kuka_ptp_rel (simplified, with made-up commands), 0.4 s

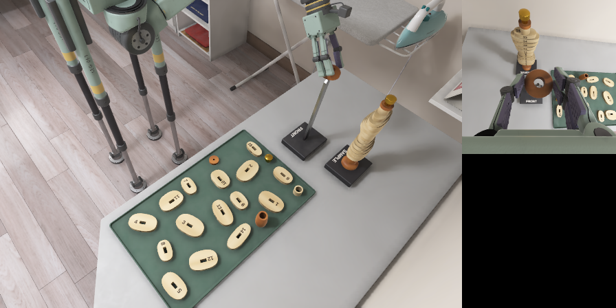R joints -89 109 74 90 68 64 -9, 771 310 357, 66 -10 -75, 0 -99 13, 54. Torso joints 607. Base. Camera 1085 -377 937, -40 40 -83, 67 74 4

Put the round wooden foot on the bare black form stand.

PTP_REL {A1 -0.62, A2 -1.24, A3 1.20, A4 1.96, A5 1.30, A6 -1.68, A7 -0.54}
GRIP(46.9)
